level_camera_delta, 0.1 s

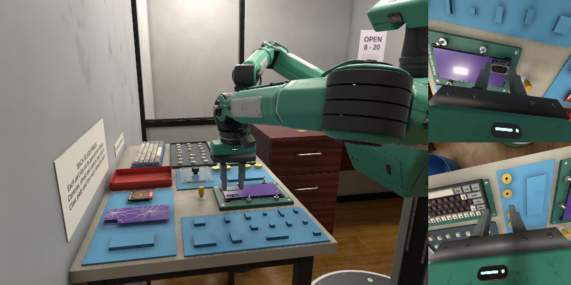R 104 260 993, 0 100 0, 15 0 -99, 36. L 45 323 724, 0 100 0, -99 0 -17, 34. Base. Camera 377, 0 27 96, 100 1 0

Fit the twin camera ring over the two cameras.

R500500500 L500513500500502500498 B500500500
